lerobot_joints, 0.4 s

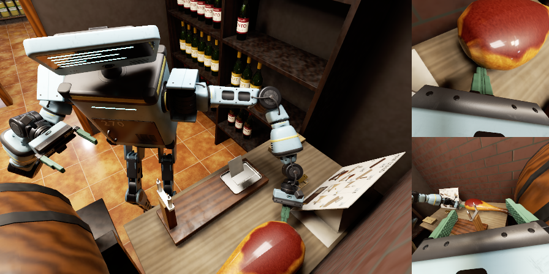R joints 62 24 -24 142 -117 68 15, 378 -17 434, 38 91 -16, 92 -39 -3, 110. L joints 108 102 -131 81 -10 23 -94, 345 684 53, 71 -10 -70, -13 -99 0, 0. Torso joints 460. Base. Camera 785 396 942, -71 -6 -70, -9 100 1
{"right_j1.pos": 62.4, "right_j2.pos": 24.3, "right_j3.pos": -23.7, "right_j4.pos": 142.3, "right_j5.pos": -116.6, "right_j6.pos": 68.4, "right_j7.pos": 15.1, "right_grip.pos": 100, "left_j1.pos": 108.1, "left_j2.pos": 101.7, "left_j3.pos": -130.7, "left_j4.pos": 81.2, "left_j5.pos": -9.5, "left_j6.pos": 23.2, "left_j7.pos": -93.9, "left_grip.pos": 0, "t1.pos": 459.9, "forward.pos": 0.0, "left.pos": 0.0, "turn_left.pos": 0.0}

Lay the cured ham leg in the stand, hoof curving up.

{"right_j1.pos": 62.2, "right_j2.pos": 24.4, "right_j3.pos": -23.7, "right_j4.pos": 142.2, "right_j5.pos": -116.5, "right_j6.pos": 68.2, "right_j7.pos": 15.0, "right_grip.pos": 100, "left_j1.pos": 108.1, "left_j2.pos": 101.9, "left_j3.pos": -130.5, "left_j4.pos": 80.8, "left_j5.pos": -9.2, "left_j6.pos": 23.4, "left_j7.pos": -94.2, "left_grip.pos": 5, "t1.pos": 460.1, "forward.pos": 0.3, "left.pos": 0.0, "turn_left.pos": 0.0}
